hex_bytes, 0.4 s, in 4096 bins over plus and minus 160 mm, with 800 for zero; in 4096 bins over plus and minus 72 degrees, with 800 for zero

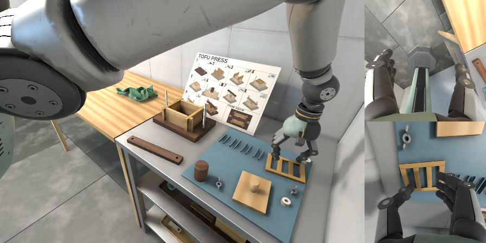R 348 410 423, 0 100 1, -88 0 47, 45, tips 0 -32 145, 23 30 147, 0 30 146, -23 31 147. L -498 295 584, 0 100 0, 98 0 22, 126, tips 0 76 145, 23 -74 147, 0 -74 147, -23 -74 147. Base. Camera 483, 0 55 83, 100 0 0

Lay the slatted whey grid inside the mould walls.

8037CF8AB8008008009578007F380080080D80080080E80080080E800800800800800800800000800800800800800800800800800800800800800800800
